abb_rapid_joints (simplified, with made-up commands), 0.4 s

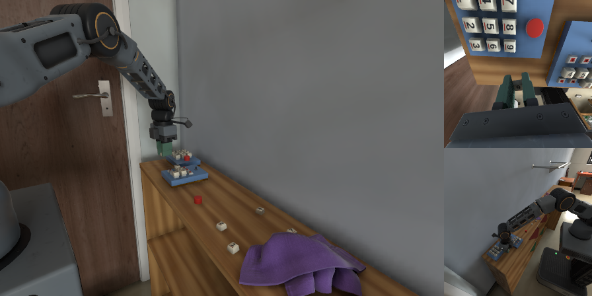R joints -37 56 67 0 56 32, 528 350 70, 1 1 -100, 8 -100 -1, 17. Torso joints 465. Base. Camera 164 -386 318, 63 72 -28, 75 -66 2
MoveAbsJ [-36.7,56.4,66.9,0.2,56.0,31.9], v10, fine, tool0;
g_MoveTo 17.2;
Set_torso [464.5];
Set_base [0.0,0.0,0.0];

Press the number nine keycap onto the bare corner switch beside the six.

MoveAbsJ [-26.4,48.1,82.2,0.2,49.3,30.9], v300, fine, tool0;
g_MoveTo 0.2;
